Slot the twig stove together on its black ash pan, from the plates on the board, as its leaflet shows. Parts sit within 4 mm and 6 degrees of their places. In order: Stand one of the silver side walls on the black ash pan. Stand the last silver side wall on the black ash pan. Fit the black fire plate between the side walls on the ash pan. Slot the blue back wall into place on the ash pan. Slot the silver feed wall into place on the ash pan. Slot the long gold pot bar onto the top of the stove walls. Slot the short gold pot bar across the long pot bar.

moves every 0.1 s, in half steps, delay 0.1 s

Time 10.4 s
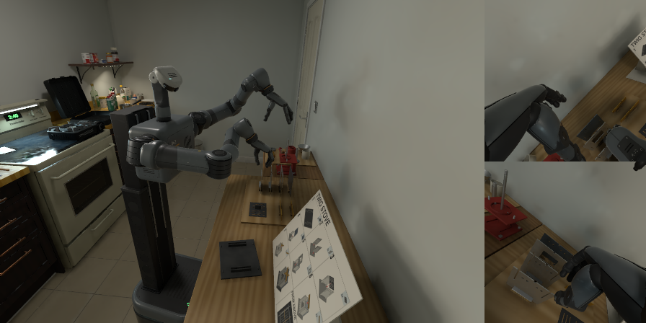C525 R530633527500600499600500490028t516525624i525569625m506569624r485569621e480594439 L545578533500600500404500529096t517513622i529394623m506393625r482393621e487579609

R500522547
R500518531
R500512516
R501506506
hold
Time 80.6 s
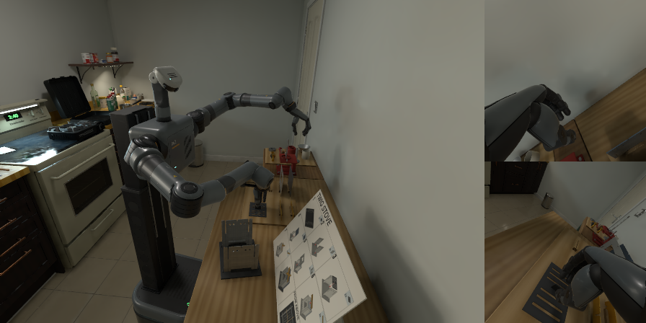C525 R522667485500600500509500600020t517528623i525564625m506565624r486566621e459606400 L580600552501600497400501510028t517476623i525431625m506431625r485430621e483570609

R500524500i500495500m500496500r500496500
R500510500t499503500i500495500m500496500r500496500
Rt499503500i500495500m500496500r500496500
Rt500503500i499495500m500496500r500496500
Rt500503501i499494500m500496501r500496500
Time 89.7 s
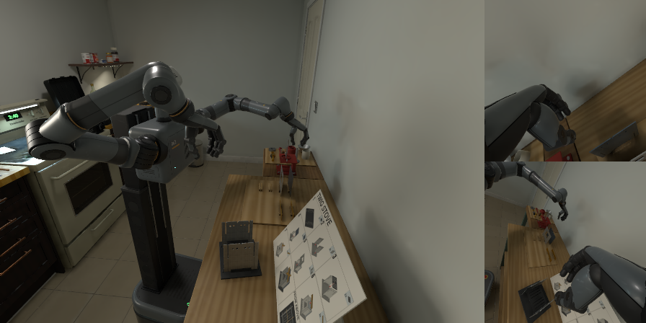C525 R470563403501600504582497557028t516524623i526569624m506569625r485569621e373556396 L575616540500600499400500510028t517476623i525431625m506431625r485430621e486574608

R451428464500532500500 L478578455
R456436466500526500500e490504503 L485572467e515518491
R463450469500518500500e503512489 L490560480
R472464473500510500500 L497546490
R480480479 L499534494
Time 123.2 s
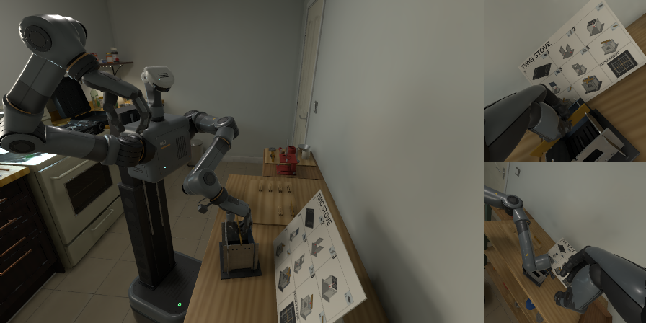C525 R432544388502600503598497521028t516524623i526569624m506569625r485569621e348557404 L499643407507600502400507500000t517459623i524446624m506448625r487450621e485579495

L501512502
L500510500
L500506500
hold
hold
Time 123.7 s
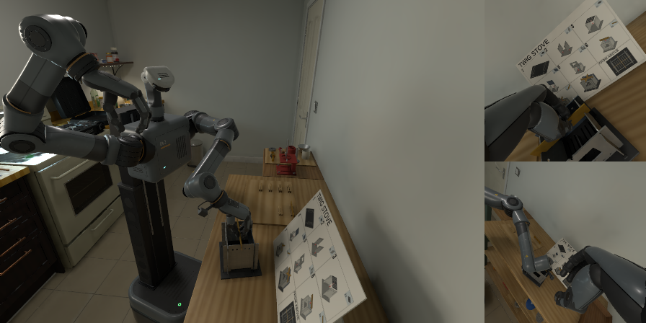C525 R432544388502600503598497521028t516524623i526569624m506569625r485569621e348557404 L499646407507600502400507500000t517459623i524446624m506448625r487449621e485580495

Lt502485494i499509496m500506497r500501499
L500502500t500499500i500501500m500501500r500501500
L500500500t500501500i500499500m500499500r500499500e497492499
L498498501t500501500i500498500m500498500r500498500
L499494503t500501499i500498499m500498499r500497500
L501488502t500502500i500497500m500497500r500497500
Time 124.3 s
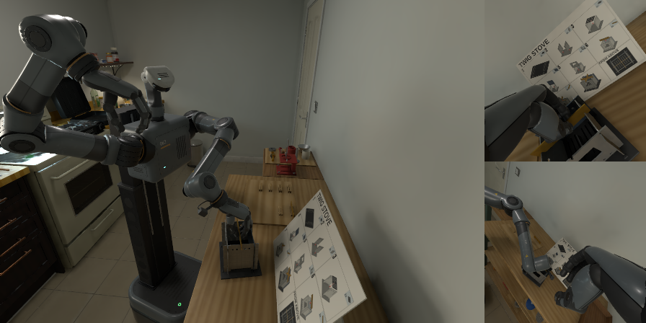C525 R432544388502600503598497521028t516524623i526569624m506569625r485569621e348557404 L499645407507600502400507500000t517462623i524444624m506446625r487448621e484579495

L500476500t500509500i501491500m500490500r499489500
L500468500t500514501i501487501m500488500r499485500
L505468504t500511500i501490500m500488500
L512472512r499492500
L525482527
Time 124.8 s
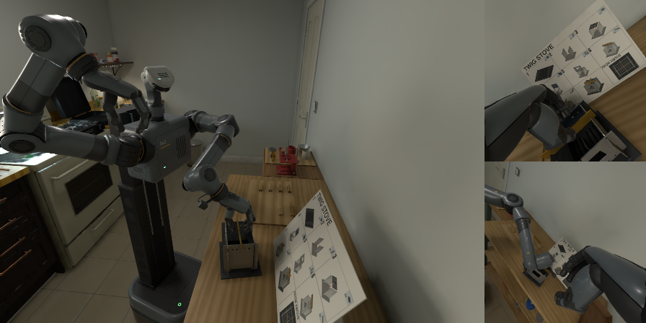C525 R432544388502600503598497521028t516524623i526569624m506569625r485569621e348557404 L500639407507600502400507500025t517474624i525432624m506433625r486433621e485576496

L542490543
L559498560499502503500e550480561
L571502572499504505500
L574510577499506505500
L575520579500506504500
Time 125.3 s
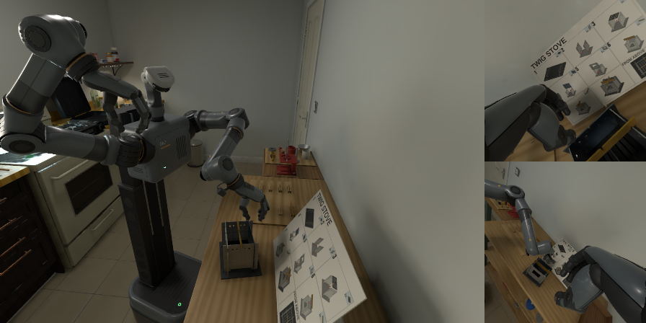C525 R432544388503600503598497521028t516524623i526569624m506569625r485569621e348557404 L516638424504600501400504503028t517475623i526431624m506431625r485431621e499572514

L572528578499506503500e541502580
L569532580500506504500e534502580
L565536582500506504500e529506583
L564538583500506504500e523510582
L562538584499504503500e518510580
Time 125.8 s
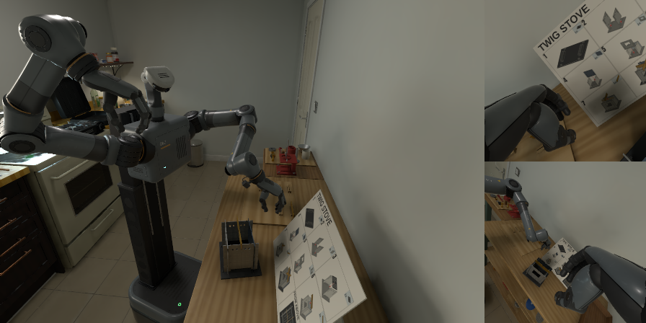C525 R432544388502600503598497521028t516524623i526569624m506569625r485569621e349557404 L534647445501600501400501509028t517475623i526431624m506431625r485431621e508574536

L560536585e513512576
L559534586e508510575
L559532586501500502500e503508571
L559530586e499506568
L558530584500500500500e497510565
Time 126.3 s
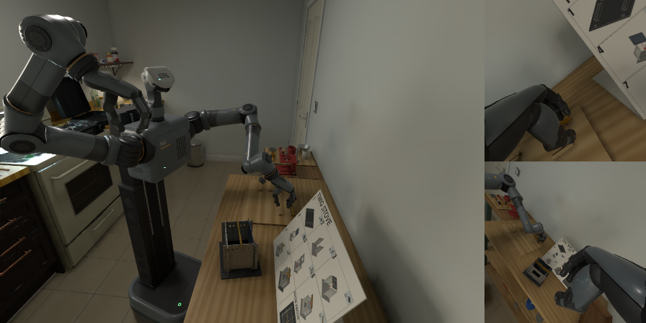C525 R432544388502600503598497521028t516524623i526569624m506569625r485569621e349557404 L549655466499600500400499510028t517475623i526431624m506431625r485431621e510576553

L552528579e494508557
L546522568e493504546
L538518556
L530514543
L518512526
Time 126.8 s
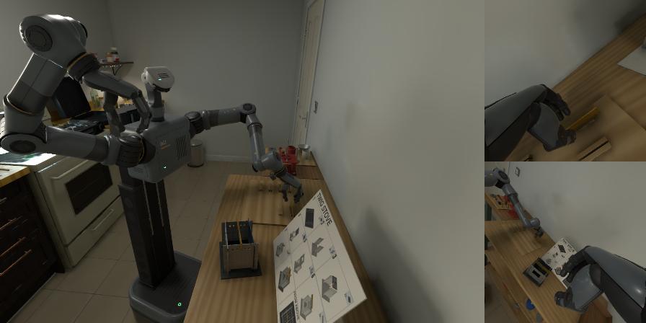C525 R432544388502600503598497521028t516524623i526569624m506569625r485569621e349557404 L561661484499600500400499510028t517475623i526431624m506431625r485431621e508578567

L509510515
L504504507
hold
hold
L500508500t500498501i500501501m500503500r500502500
L501518497t500495501i500503501m500505500r500504500
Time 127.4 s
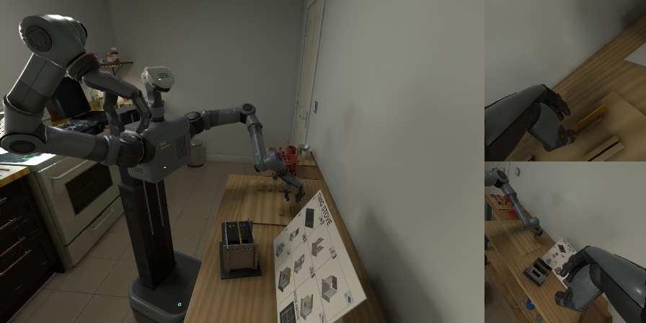C525 R432544388502600503598497521028t516524623i526569624m506569625r485569621e349557404 L563663487500600500400500509028t517475623i526431624m506431625r485431621e508579569

L501530497t500495500i500504500m500505500r500504500
L501536497499498498500t500494500i499506500m500505500r500504500
L499530498t500494500i499507500m500505500r500504500
L500518500m500505500r500504500
L500508500t500495500i499507500m500506500r500504500
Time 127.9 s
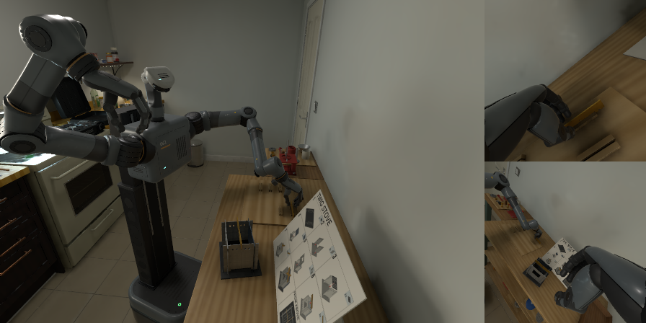C525 R432544388502600503598497521028t516524623i526569624m506569625r485569621e349557404 L563670487500600500400500508015t517469624i525437625m506438625r486436621e509583567

Lt500494500i499507500m500506500r500504500
Lt500494500i499507500m500506500r500504500
Lt500494499i499506499m500506499r500504500
Lm500502499r501507500
Lt502484494i499510496m500504498r501510500
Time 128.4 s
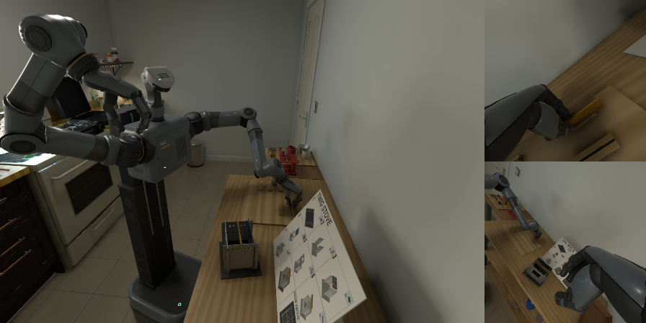C525 R432544388502600503598497521028t516524623i526569624m506569625r485569621e349557404 L563671487500600500400500509000t517462624i524446626m506446625r486442621e509584567

Lt503473487i499516493m500506496
Lt504469484i499518491m500508495r500505498
Lr501507497
Lt505469485i498519491m500509496
hold
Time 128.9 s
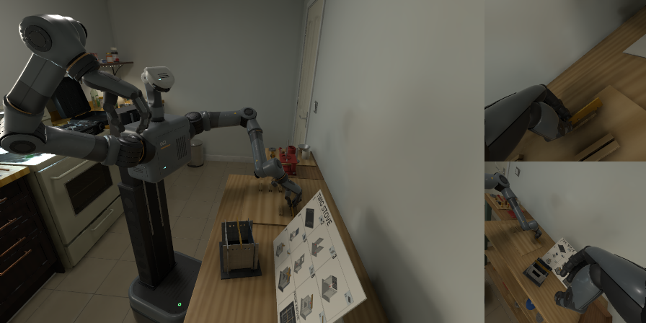C525 R432544388502600503598497521028t516524623i526569624m506569625r485569621e349557404 L563671487500600500400500509000t516460623i524448625m506447624r487447622e509584567

hold
hold
L500490500
L500478500e498480501
L498468497e499480498
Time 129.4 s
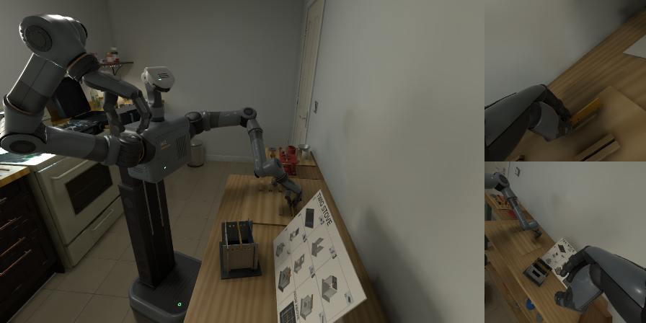C525 R432544388502600503598497521028t516524623i526569624m506569625r485569621e349557404 L564670487500600500400500509000t516460623i524448625m506447624r487448622e509583567

L498462489500500500500e499482498
L494460471500506500500e501482486
L492458451502512499500
L489458434502524499500
L486452427500532500500
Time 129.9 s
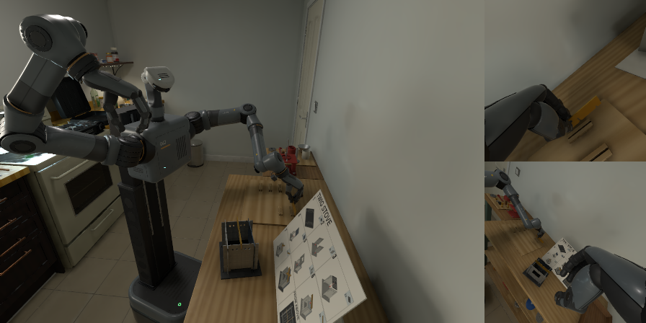C525 R432544388502600503598497521028t516524623i526569624m506569625r485569621e349557404 L562660479501600500401501515000t517460623i524447625m506448624r487449621e509578565

L483450429499536498500
L480450432499538498500
L478450432499540498500e499478475
L473452432499540498500e498474473
L469452432499538498500t505469485m500507497r500506497
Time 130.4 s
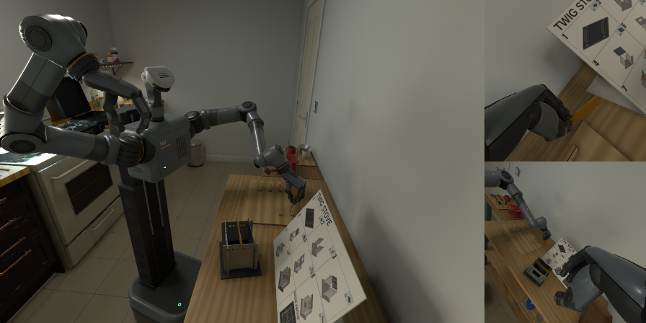C525 R432544388502600503598497521028t516524623i526569624m506569625r485569621e349557404 L557646460502600499413502549000t517460623i524447625m506448624r487449621e509574558

L464454435499538498500
L459458439499538498500
L454460439499538498500
L448466440497538499500e495484473
L442472442497538499500e495486473
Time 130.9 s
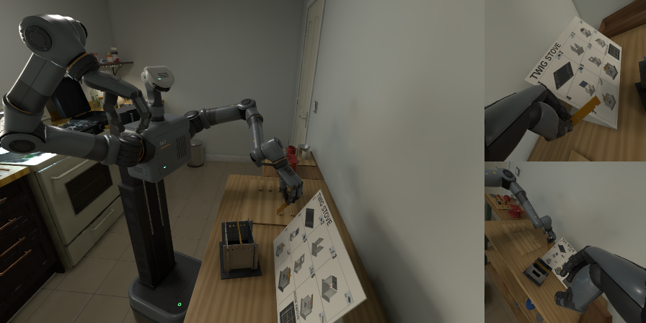C525 R432544388502600503598497521028t516524623i526569624m506569625r485569621e348557404 L546635443503600498435504576000t517460623i524447625m506448624r487450621e509569550

L437476445497540499500e495488473
L433482447497540499500
L432490450499538498500
L431496451500538500500
L429500452498538501500
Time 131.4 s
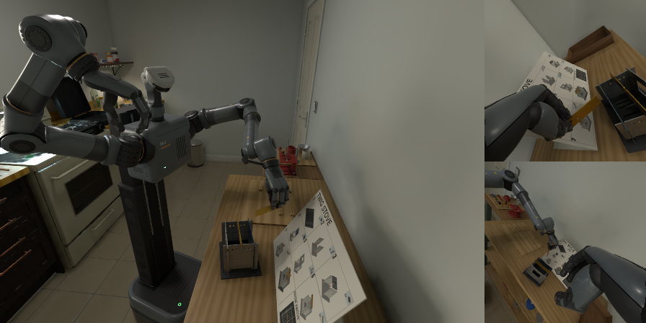C525 R432544388502600503598497521028t516524623i526569624m506569625r485569621e349557404 L528631428503600495467505594000t517460623i524447625m506448624r487450621e507567543

L428504454497538499500
L432510457497534499500
L437512461498528501500e495510464
L445514467498520501500
L457514475500512500500
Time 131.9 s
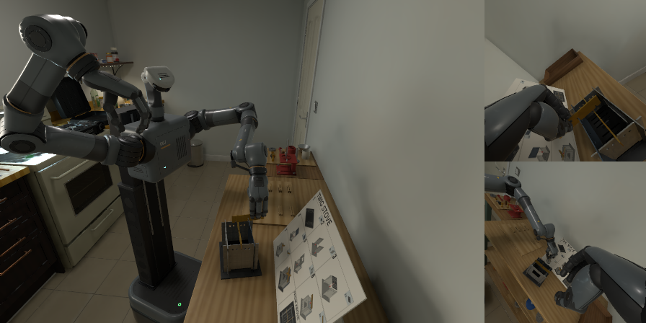C525 R432544388502600503598497521028t516524623i526569624m506569625r485569621e349557404 L509633415501600493499507600000t517460623i524447625m506448624r487450621e506570532

L471514482500506500500
L484510489
L493506497
hold
hold
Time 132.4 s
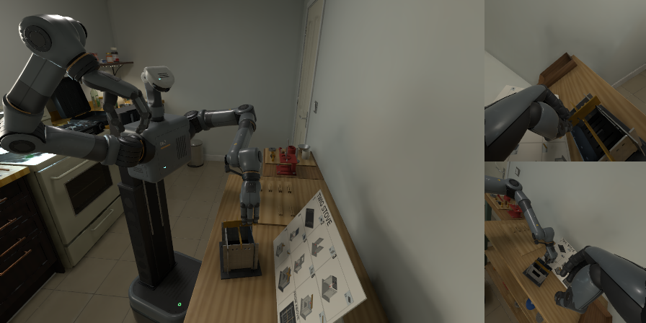C525 R432544388502600503598497521028t516524623i526569624m506569625r485569621e348557404 L505635413501600493501507600000t517460623i524447625m506448624r487450621e506572529

hold
L497508499499498505500
L496516500498496508500
L497520499
L500518500
